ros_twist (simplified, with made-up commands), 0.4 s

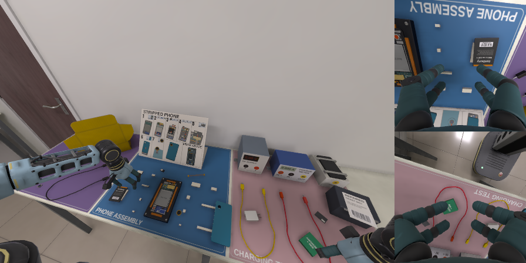R 299 -338 131, 0 0 -100, -32 95 0, 35, tips 19 -26 110, 19 26 110, -19 26 111, -19 -26 110. L 393 420 81, 5 0 -100, -9 100 0, 57, tips 19 36 131, 19 -36 131, -19 -37 131, -19 37 131. Base. Camera 136 22 646, 77 20 -61, 25 -97 0

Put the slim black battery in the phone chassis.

right_twist: {linear: {x: 0.000, y: 0.001, z: 0.000}, angular: {x: 0.00, y: 0.00, z: 0.00}}
right_gripper: {position: 0.035}
right_thumb: {thumb_x: 0.000, thumb_y: 0.000, thumb_z: 0.000}
right_index: {index_x: 0.000, index_y: 0.000, index_z: 0.000}
right_middle: {middle_x: 0.000, middle_y: 0.000, middle_z: 0.000}
right_ring: {ring_x: 0.000, ring_y: 0.000, ring_z: 0.000}
left_twist: {linear: {x: -0.050, y: 0.090, z: -0.043}, angular: {x: -0.01, y: 0.07, z: 0.05}}
left_gripper: {position: 0.058}
left_thumb: {thumb_x: 0.000, thumb_y: 0.005, thumb_z: 0.001}
left_index: {index_x: 0.000, index_y: -0.008, index_z: 0.001}
left_middle: {middle_x: 0.000, middle_y: -0.008, middle_z: 0.001}
left_ring: {ring_x: 0.000, ring_y: 0.007, ring_z: 0.000}
cmd_vel: {linear: {x: 0.000, y: 0.000}, angular: {z: 0.000}}
